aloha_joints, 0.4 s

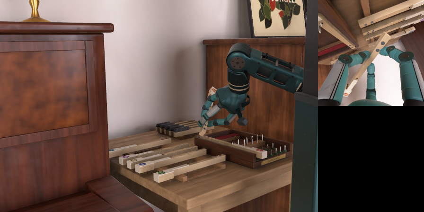R joints -74 -17 129 -25 -111 -5, 250 247 125, 52 52 -68, 2 79 61, 28, tips 0 -10 153, 25 14 153, -25 14 153. Torso joints 761. Base. Camera -845 481 371, 98 -7 -17, -8 -100 -2
[-1.292, -0.291, 2.256, -0.439, -1.932, -0.080, 0.19, 0.000, -0.010, 0.153, 0.025, 0.014, 0.153, -0.025, 0.014, 0.153, 0.761, 0.000, 0.000, 0.000]

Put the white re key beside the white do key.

[-1.281, -0.214, 2.212, -0.227, -1.967, 0.787, 0.09, 0.000, 0.003, 0.146, 0.019, 0.011, 0.151, -0.019, 0.011, 0.152, 0.761, 0.000, 0.000, 0.000]
